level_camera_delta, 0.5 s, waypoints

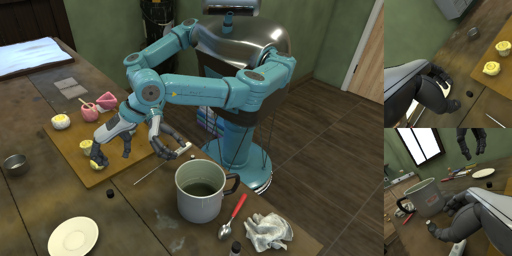R -41 599 644, 79 43 -44, -49 0 -87, 41, tips 15 19 124, 24 75 125, 6 74 125. L -197 507 515, 0 100 1, 91 -1 41, 37, tips 15 -21 124, 24 -73 125, 6 -73 125. Camera 656, 1 62 78, 100 -1 0

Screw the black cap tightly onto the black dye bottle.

R505517498500500500501t500500500i500500500m500499500 L466568487499497500500t500500500
